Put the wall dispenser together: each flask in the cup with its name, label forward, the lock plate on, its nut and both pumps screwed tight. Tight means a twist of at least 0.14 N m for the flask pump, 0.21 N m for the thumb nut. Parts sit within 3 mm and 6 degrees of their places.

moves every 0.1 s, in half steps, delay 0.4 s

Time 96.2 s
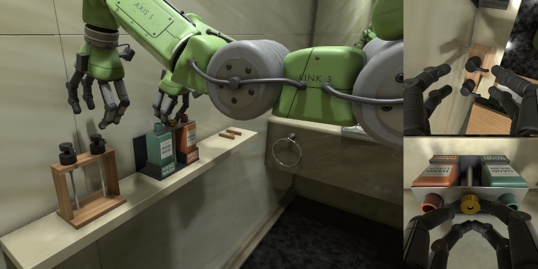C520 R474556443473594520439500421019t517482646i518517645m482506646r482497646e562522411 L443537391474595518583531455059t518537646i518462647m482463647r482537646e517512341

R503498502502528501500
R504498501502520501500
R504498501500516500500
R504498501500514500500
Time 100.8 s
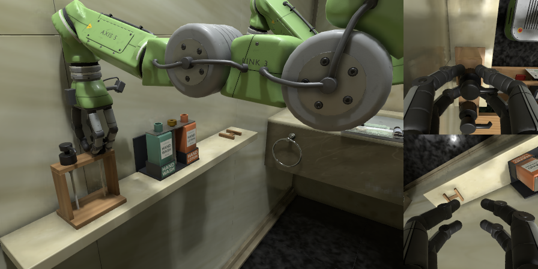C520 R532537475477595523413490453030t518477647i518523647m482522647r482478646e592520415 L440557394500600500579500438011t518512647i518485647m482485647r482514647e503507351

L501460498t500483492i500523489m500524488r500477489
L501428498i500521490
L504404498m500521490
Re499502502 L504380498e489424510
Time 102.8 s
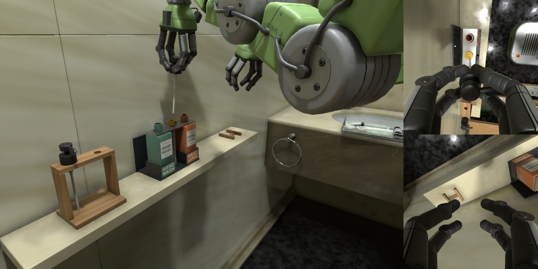C520 R532537475477595523413490453030t518477647i518523647m482522647r482478646e592520415 L484517439492599508580511440002t520507645i518489645m482488645r482510645e522490368

hold
hold
L499498497
hold
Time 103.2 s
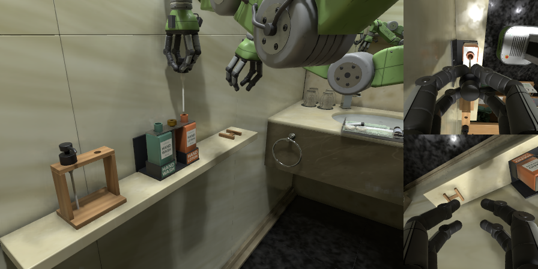C520 R532537475477595523413490453030t518477647i518523647m482522647r482478646e592520415 L486520452500600499580499440002t520507645i518489645m482488645r482510645e519478384

hold
hold
hold
L500498493
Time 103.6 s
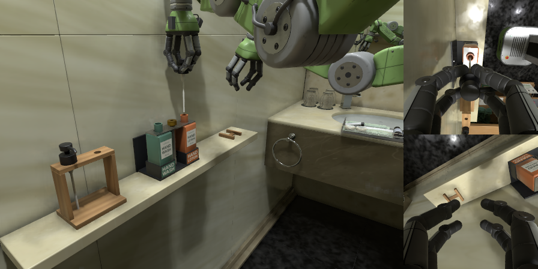C520 R532537474477595523413490453030t518477647i518523647m482522647r482478646e592520415 L486520452500600500580500440002t520507645i518489645m482488645r482510645e518479384

hold
L499498494
hold
hold
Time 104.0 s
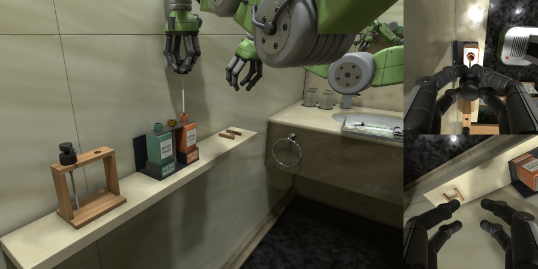C520 R532537475477595523413490453030t518477647i518523647m482522647r482478646e592520415 L486520452500600500580500440002t520507645i518489645m482488645r482510645e518479385

hold
L504518493500502500500
L505540492500504500500
L503566492500506500500
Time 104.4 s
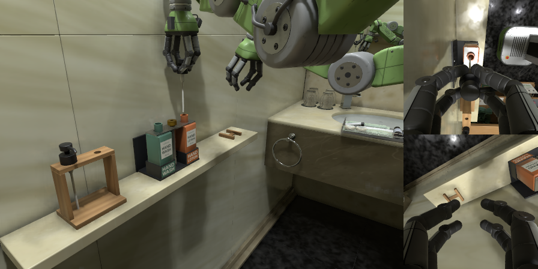C520 R532537475477595523413490453030t518477647i518523647m482522647r482478646e592520415 L486520452500600500580500440002t520507645i518489645m482488645r482510645e518479384

Re499498502 L501584496500508500500e500572500
L499594497500510500500
L499592497500510500500
L499574497502508501500
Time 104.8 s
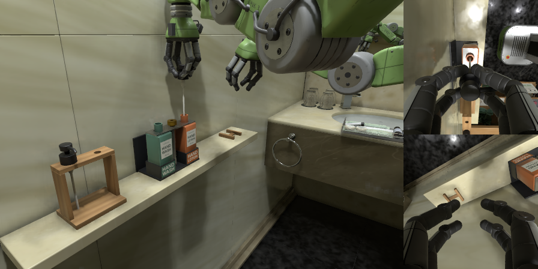C520 R532537475477595523413490453030t518477647i518523647m482522647r482478646e592520415 L486527451500600500579500438002t520507645i518489645m482488645r482510645e519485384

L501556496502506501500
L502528497
hold
hold
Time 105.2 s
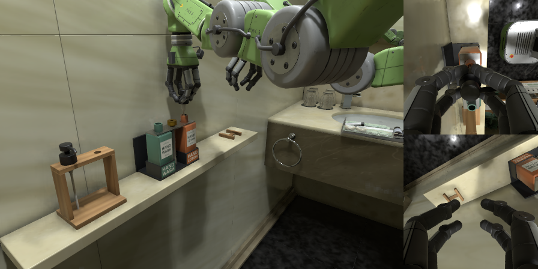C520 R532537475477595523413490453030t518477647i518523647m482522647r482478646e592520415 L486546451500600500574500433002t520507645i518489645m482488645r482510645e519499383

hold
L499500497
L499502497500502500500
L499506497
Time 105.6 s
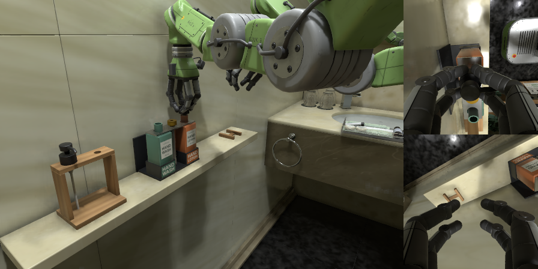C520 R532537475477595523413490453030t518477647i518523647m482522647r482478646e592520415 L486550451500600500573500432002t520507645i518489645m482488645r482510645e519501382

L499508497500502500500
L501508496
L502508497
L502512497
L502514497
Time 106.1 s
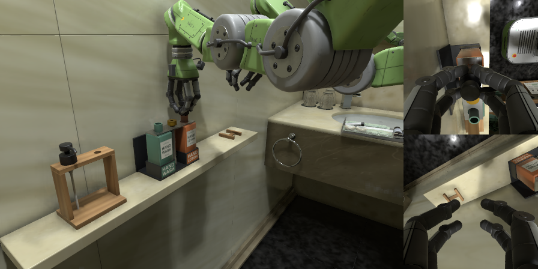C520 R532537475477595523413490453030t518477647i518523647m482522647r482478646e592520415 L486551451500600500573500431002t520507645i518489645m482488645r482510645e519502383

L502518497
L501498498500500500500
hold
hold
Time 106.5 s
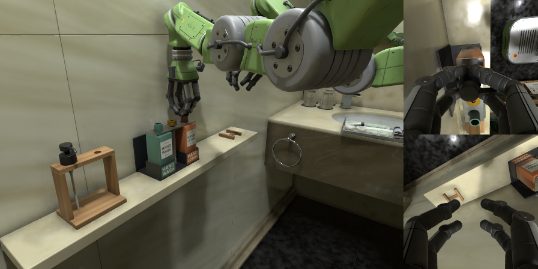C520 R532537475477595523413490453030t518477647i518523647m482522647r482478646e592520415 L486552451500600500572500431002t520506645i518489645m482488645r482510645e519502383

hold
hold
hold
L503502495500496500500
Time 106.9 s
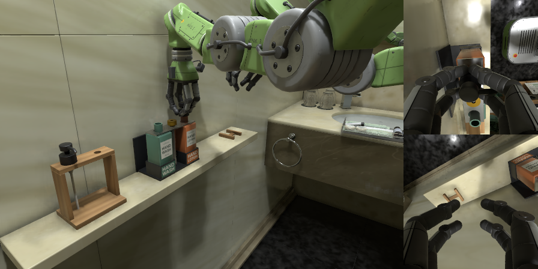C520 R532537475477595523413490453030t518477647i518523647m482522647r482478646e592520415 L486552452500600500572500431000t520504644i518489645m482489645r482510645e519502383

L503504495
L503506495500496500500
L501506496
L501508496
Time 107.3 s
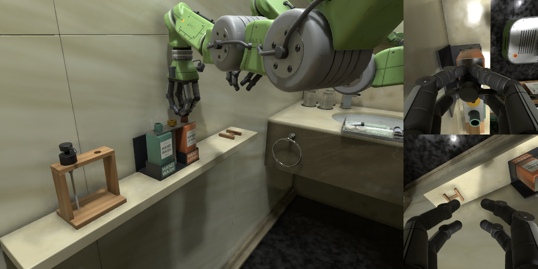C520 R532537475477595523413490453030t518477647i518523647m482522647r482478646e592520415 L486552451500600500572500431000t520504644i518489645m482489645r482510645e519502383

L501506496
hold
hold
L502502497501544498500
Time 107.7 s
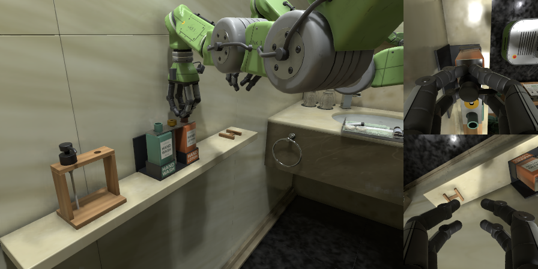C520 R532537475477595523413490453030t518477647i518523647m482522647r482478646e592520415 L486553451500600500574500433000t520504644i518489645m482489645r482510645e519503382

L502502497501588498500
L501502496500610500500
L501502496500612500500
L501502496498612499500
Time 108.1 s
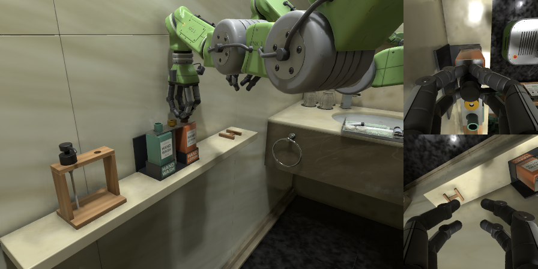C520 R532537475477595523413490453030t518477647i518523647m482522647r482478646e592520415 L486554451499600500574501433000t520504644i518489645m482489645r482510645e520504382

L501502496498612499500
L501502496500612500500
L501502496500612500500
L501502496498612499500
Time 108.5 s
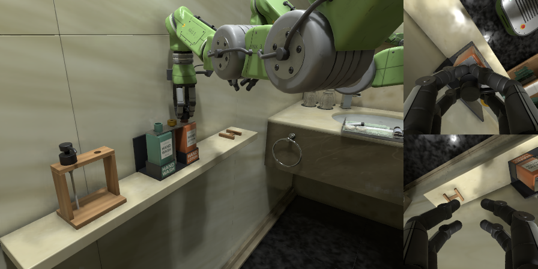C520 R532537475477595523413490453030t518477647i518523647m482522647r482478646e592520415 L486554451499600501515501401000t520504644i518489645m482489645r482510645e519506382

L501502496498612499500
L502502497498610499500
L502502497499610502500
L502502497499612502500
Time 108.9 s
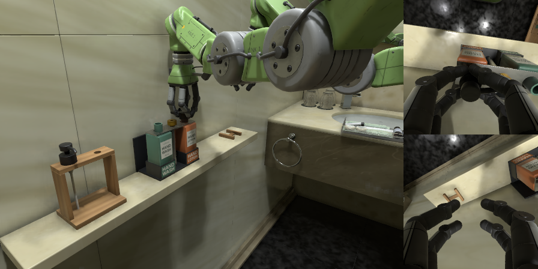C520 R532537475477595523413490453030t518477647i518523647m482522647r482478646e592520415 L486554451499600501440500420000t520504644i518490645m482489645r482510645e519509382

L501502496500612500500
L501502496498610499500
L501502496499604502500
L502500497499568502500
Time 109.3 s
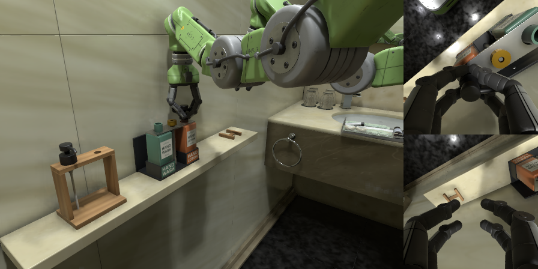C520 R532537475477595523413490453030t518477647i518523647m482522647r482478646e592520415 L486555451500600501400500497000t520504644i518490645m482489645r482511645e519511383

hold
hold
hold
Lt499493496i500516492m500517492r500482491
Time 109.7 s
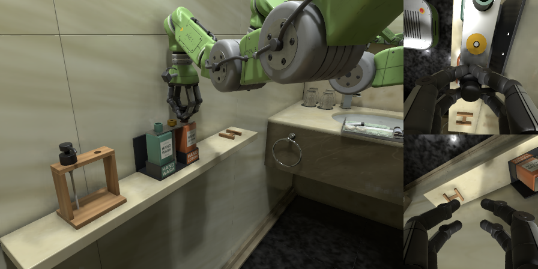C520 R532537475477595523413490453030t518477647i518523647m482522647r482478646e592520415 L486555451500600501420500560000t520504644i518490645m482489645r482511645e518512384

L501502496500496500500t499501499i500506497m500507497r500492496
L501502496500488500500t499511502i500495501m500496501r500504500
L501494496500482500500t499514502i500491502m500492502r500508501
Re499498502 L501460496499480502500t499514503i500490503m500491502r500508502e496488509
L501428498499474502500t498510501i500490502m500492501r500506501
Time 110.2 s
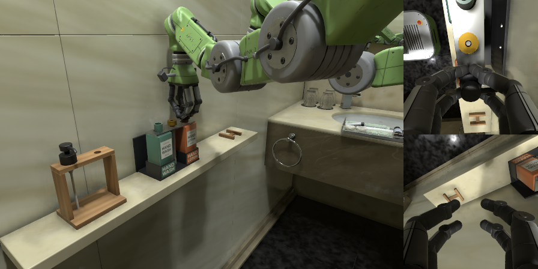C520 R532537475477595523413490453030t518477647i518523647m482522647r482478646e592520415 L486555451500600500428500569000t521504644i518490645m482489645r482511645e519512384

L501436498502444501500t499502501i500497501m500497501r500503501
L502472497500412500500t499499500r500501500
L502496494500396500500i500502500m500501500r500499500
L501498496500394500500t500499500
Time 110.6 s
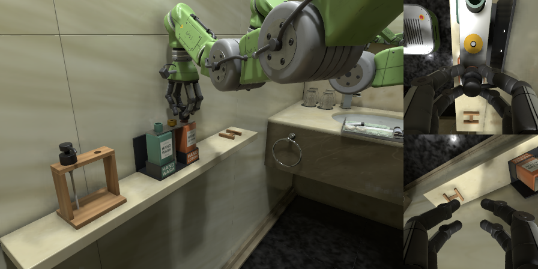C520 R532537475477595523412490453030t518477647i518523647m482522647r482478646e592520415 L486550451500600500420500559022t520519647i518482647m482482647r482519647e518512384

L499498497501394498500
L499498497501392498500
L499498497500392500500
L502498497500392500500
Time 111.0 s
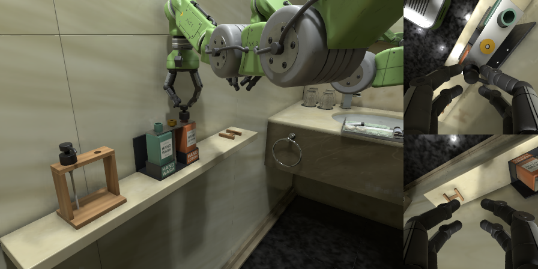C520 R532537475477595523413490453030t518477647i518523647m482522647r482478646e592520415 L486544451499600500400499493023t518520647i518481647m482480647r482520647e519504384

L502498497500394500500
Re499502502 L502498497500394500500e502462494
L501498496500394500500
Re498502503 L501498496502394501500e501480496
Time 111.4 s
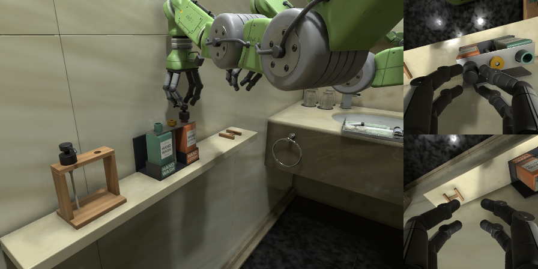C520 R532537475477595523413490453030t518477647i518523647m482522647r482478646e592520415 L486545451500600500427500432022t519519647i518481647m482481647r482520647e519501383

L501502496502392501500e497500501
L499498497502392501500
L499498497501392498500e496498502
L502504497501400498500
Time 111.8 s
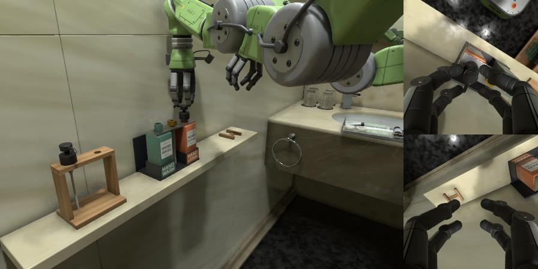C520 R532537475477595523413490453030t518477647i518523647m482522647r482478646e592519415 L486544451500600499494499400022t519519647i518481647m482481647r482520647e519494382

L502538497500436500500
L502568497
L501558496
L499522497
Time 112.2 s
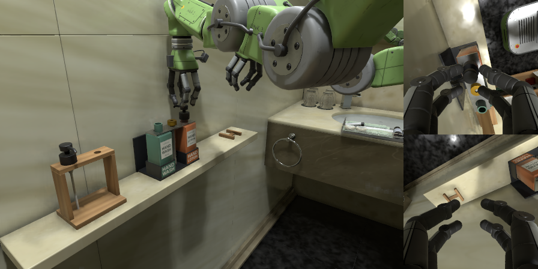C520 R532537475477595523413490453030t518477647i518523647m482522647r482478646e592520415 L486545451500600500571500430022t519519647i518481647m482481647r482520647e519494382

hold
hold
hold
hold
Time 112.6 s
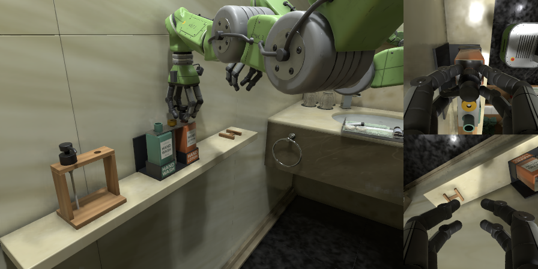C520 R532537475477595523413490453030t518477647i518523647m482522647r482478646e592520415 L486555451500600500578500438022t519519647i518481647m482481647r482520647e520498382

hold
L501498498
hold
hold
L502498497
Le500506500
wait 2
L499494497t500494500i500506500m500506500r500495500
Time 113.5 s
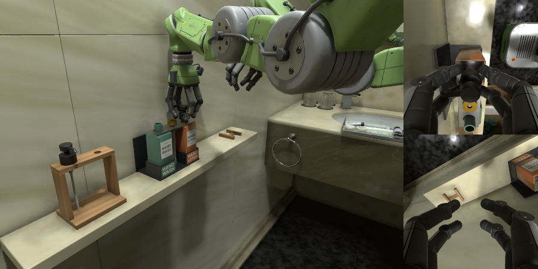C520 R532537475477595523413490453030t518477647i518523647m482522647r482478646e592520415 L486555451500600500578500438022t519519647i518481647m482481647r482520647e520498382

L499494497
Lt500494500i500506500m500506500r500495500
L501498498501502498500t500494500i500506500m500506500r500494500
Lt500494500i500501500m500506500r500494500
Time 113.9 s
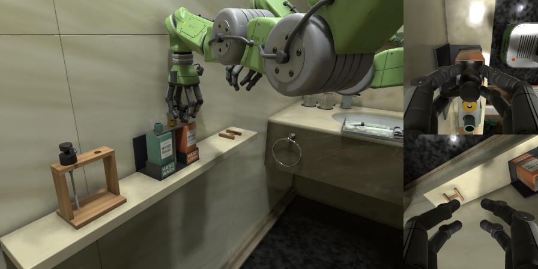C520 R532537475477595523413490453030t518477647i518523647m482522647r482478646e592520416 L486555451500600500578500438022t519519647i518481647m482481647r482519647e520499381

L501498496500508500500t500495497i500509496m500509496r500491496
L501500496500546500500t500490495i500517492m500517492r500483492
L499500497502586501500t500490494i500518491m500518491r500484492
L499498497502608501500t499489495i500518492r500485493
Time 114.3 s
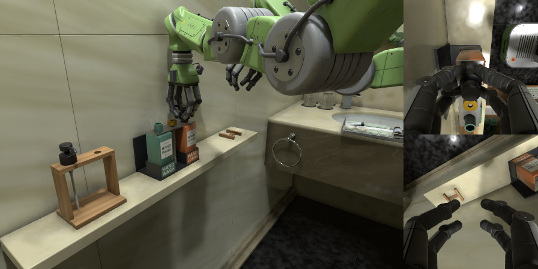C520 R532537475477595523413490453030t518477647i518523647m482522647r482478646e592520416 L486554451501600500578500437010t519512647i518487648m482486648r482515647e519499382

L502496497500612500500t499488495i500519492m500518492r500483493
L502496497500614500500t499487494i500521491m500520491r500481492
L502496497502614501500t499485493i500522489m500521489r500479490
L501498496502614501500
